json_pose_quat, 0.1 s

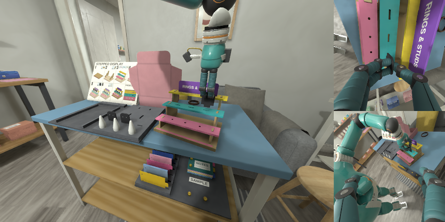R 382 -94 412, -8 83 -55, 88 -20 -43, 126, tips 0 -75 146, 12 74 147, -12 74 147. L 522 229 155, 24 8 -97, 93 26 25, 0, tips 0 12 146, 12 -3 143, -12 -3 143. Base. Head 46 23. Camera 172 66 251, 64 66 -40, 72 -70 0
{"right": {"position": [0.382, -0.094, 0.412], "rotation": [0.424, -0.746, -0.467, -0.213], "gripper": 0.126, "thumb": [0.000, -0.075, 0.146], "index": [0.012, 0.074, 0.147], "middle": [-0.012, 0.074, 0.147]}, "left": {"position": [0.522, 0.229, 0.155], "rotation": [0.074, 0.599, 0.791, 0.105], "gripper": 0.000, "thumb": [0.000, 0.012, 0.146], "index": [0.012, -0.003, 0.143], "middle": [-0.012, -0.003, 0.143]}, "base": [0.000, 0.000, 0.000], "head": [0.800, 0.409]}

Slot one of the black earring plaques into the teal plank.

{"left": {"position": [0.522, 0.229, 0.152], "rotation": [0.075, 0.598, 0.791, 0.105], "thumb": [0.000, -0.004, 0.139], "index": [0.012, 0.011, 0.135], "middle": [-0.012, 0.010, 0.135]}}
